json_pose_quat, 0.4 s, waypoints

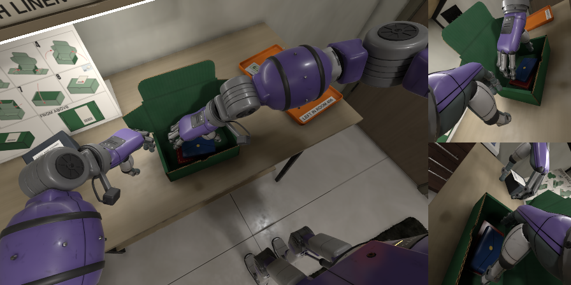R 446 191 962, 16 -6 -98, 32 95 0, 96, tips 17 -15 122, 21 108 123, 4 109 124, -13 110 120. L 440 340 1006, 6 -6 -100, -65 76 -9, 50, tips 15 -14 124, 21 -80 125, 4 -79 125, -12 -80 121. Base. Camera 160 271 1500, 43 -20 -88, -45 -89 -1
{"right": {"position": [0.446, 0.191, 0.962], "rotation": [0.086, 0.161, 0.983, -0.015], "gripper": 0.096, "thumb": [0.017, -0.015, 0.122], "index": [0.021, 0.108, 0.123], "middle": [0.004, 0.109, 0.124], "ring": [-0.013, 0.110, 0.120]}, "left": {"position": [0.440, 0.340, 1.006], "rotation": [0.016, -0.346, 0.937, -0.040], "gripper": 0.050, "thumb": [0.015, -0.014, 0.124], "index": [0.021, -0.080, 0.125], "middle": [0.004, -0.079, 0.125], "ring": [-0.012, -0.080, 0.121]}, "base": [0.000, 0.000, 0.000]}

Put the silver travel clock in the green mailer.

{"right": {"position": [0.432, 0.138, 1.014], "rotation": [0.088, 0.183, 0.979, -0.020], "thumb": [0.015, -0.014, 0.122], "index": [0.021, 0.109, 0.123], "ring": [-0.013, 0.109, 0.120]}, "left": {"position": [0.440, 0.339, 1.006], "gripper": 0.051, "thumb": [0.015, -0.014, 0.125]}}
